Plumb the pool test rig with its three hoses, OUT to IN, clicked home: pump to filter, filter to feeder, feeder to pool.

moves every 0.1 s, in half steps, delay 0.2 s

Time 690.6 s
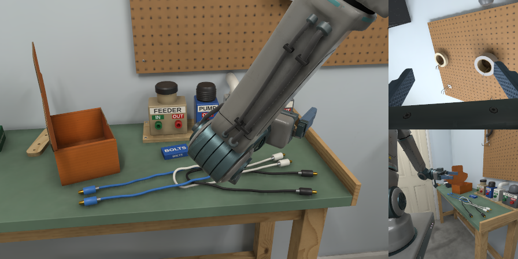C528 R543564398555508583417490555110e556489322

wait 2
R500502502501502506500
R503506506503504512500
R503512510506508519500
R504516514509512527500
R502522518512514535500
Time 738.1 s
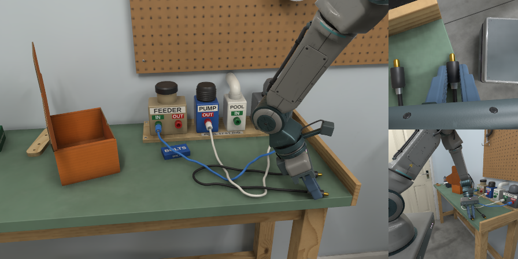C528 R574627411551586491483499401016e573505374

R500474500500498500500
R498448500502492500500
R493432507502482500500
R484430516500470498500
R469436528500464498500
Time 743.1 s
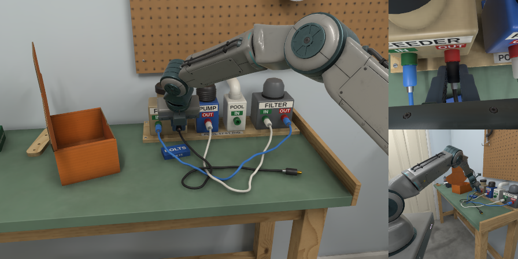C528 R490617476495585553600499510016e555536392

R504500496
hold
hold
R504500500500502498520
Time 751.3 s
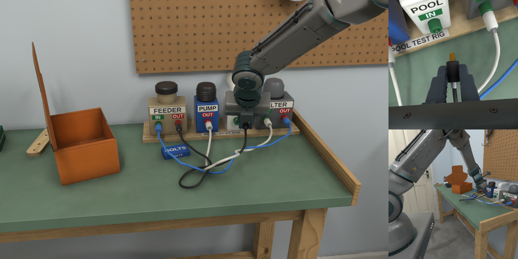C528 R538611466506586551599500488016e579509380

R495522523500478502500
R496520519500488500500
R497512510
hold
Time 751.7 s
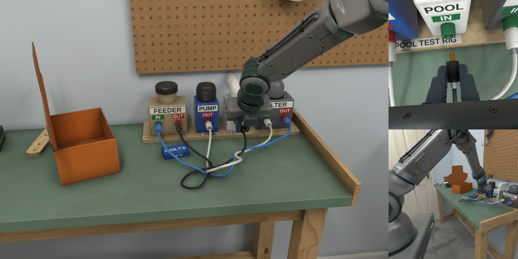C528 R536616471496586551600501507016e583513385

hold
hold
R499498512500498500500
R499496524500496500500
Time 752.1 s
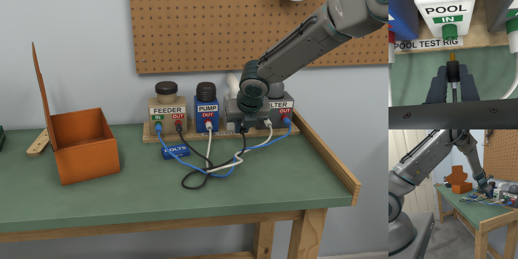C528 R536617472495586551600500509016e583515386

R499498526
R499500522
R498500520
R499500522
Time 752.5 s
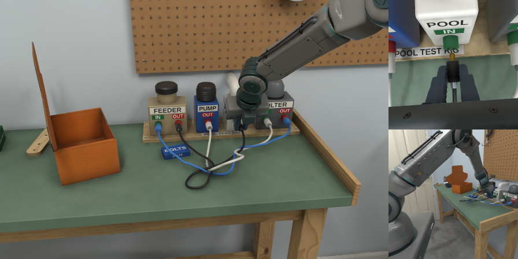C528 R536617476494586551599500510016e585517389

R499500528
R498500534
R496500539
R497500543e504524518
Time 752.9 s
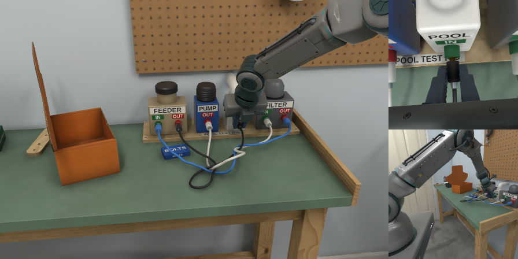C528 R535617479495587550599500510016e585520391

R497502541e503518512
R498500532
R498500520
R499500508
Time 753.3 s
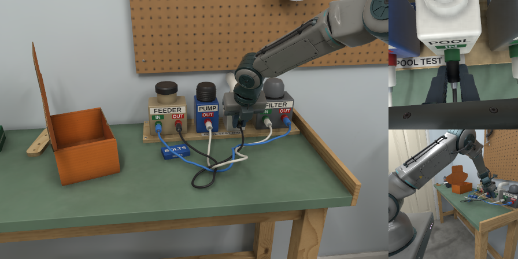C528 R535617480495587548599500510016e586523393

R500500502
R502500498
hold
R504500498
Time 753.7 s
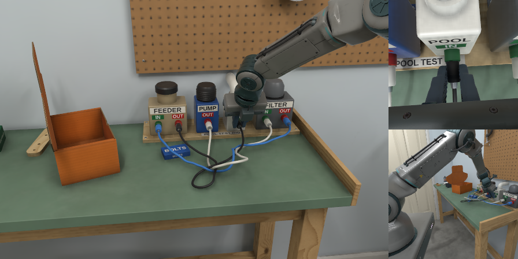C528 R535617480494586550599500511016e586521392

hold
hold
R504500500500500498520
R504496500
